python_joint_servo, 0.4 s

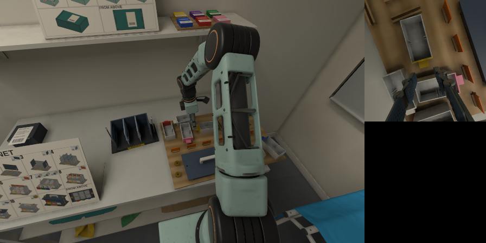R joints 12 47 14 92 -28 45 110, 568 -68 83, -1 -16 -99, -100 4 0, 44. Torso joints 424. Base. Head -12 47. Camera -2 119 740, 66 -14 -73, -21 -98 0
arm.servo_j([0.217, 0.828, 0.243, 1.613, -0.487, 0.779, 1.924])
arm.gripper.move(0.044)
torso.move(0.424)
base.move(0.000, 0.000, 0.000)
head.move(-0.211, 0.824)

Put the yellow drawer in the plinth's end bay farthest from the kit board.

arm.servo_j([0.224, 0.845, 0.234, 1.612, -0.494, 0.759, 1.915])
